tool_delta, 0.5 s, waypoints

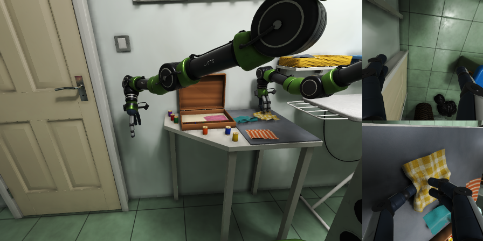R 517 381 1028, 4 86 -50, -2 -50 -87, 21, tips 0 -20 145, 12 18 147, -12 18 147. L -259 382 827, 0 100 0, 7 0 -100, 126, tips 0 75 145, 12 -74 147, -12 -74 147. Base. Camera 1200, -1 39 92, 100 4 0

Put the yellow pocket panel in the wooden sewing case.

R499497478505499501519t500490500i500510500m500510500 L500500500 B500500500
